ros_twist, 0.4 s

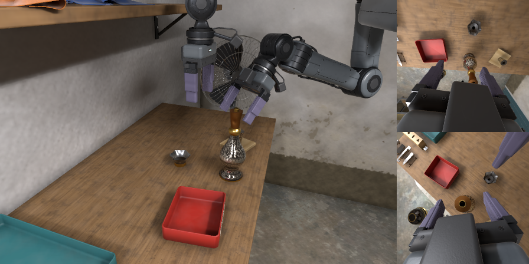R 378 40 214, 43 42 -80, 70 -71 0, 94. L 474 76 277, -1 0 -100, -22 -98 0, 88. Base. Camera 334 710 488, 20 -87 -45, -97 -23 1

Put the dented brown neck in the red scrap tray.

right_twist: {linear: {x: 0.000, y: 0.000, z: 0.000}, angular: {x: 0.00, y: 0.00, z: 0.00}}
right_gripper: {position: 0.094}
left_twist: {linear: {x: 0.047, y: -0.058, z: -0.219}, angular: {x: 0.00, y: -0.01, z: -0.55}}
left_gripper: {position: 0.088}
cmd_vel: {linear: {x: 0.000, y: 0.000}, angular: {z: 0.000}}
